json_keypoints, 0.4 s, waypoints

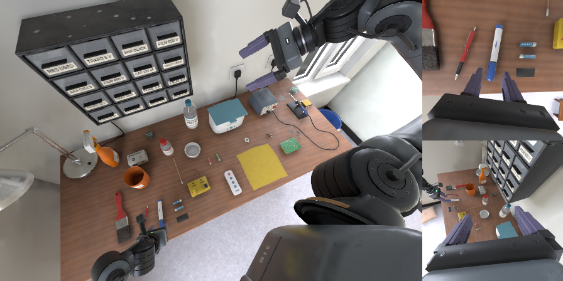R 344 -414 509, 66 42 -63, 69 -68 26, 94. L 361 90 49, 26 -22 -94, -64 -77 0, 44. Base. Camera 198 -51 808, 28 -37 -89, -80 -60 0
{"right": {"points": [265.2, -464.3, 584.3, 304.6, -375.3, 494.0, 383.0, -452.3, 524.1]}, "left": {"points": [329.5, 116.0, 162.2, 340.7, 65.5, 49.3, 381.3, 114.4, 49.4]}, "base": [0.0, 0.0, 0.000]}

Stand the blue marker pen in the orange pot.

{"right": {"points": [265.2, -464.4, 584.4, 304.6, -375.3, 494.0, 383.0, -452.4, 524.2]}, "left": {"points": [331.6, 116.1, 130.8, 342.7, 65.6, 17.9, 383.4, 114.4, 18.0]}, "base": [0.0, -0.1, 0.000]}
